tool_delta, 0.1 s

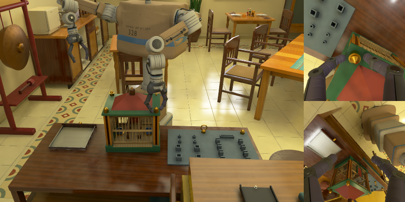R -437 495 1493, 18 97 -17, 69 0 72, 69, tips 0 -43 146, 0 42 147. L 16 605 1066, 0 100 0, -87 0 -49, 34, tips 0 26 146, 0 -25 146. Base. Camera 854, 0 47 88, 100 1 0

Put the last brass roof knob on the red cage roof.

R500500500500500500501t500500500i500500500 L500500499500500462501t500501500i500500500
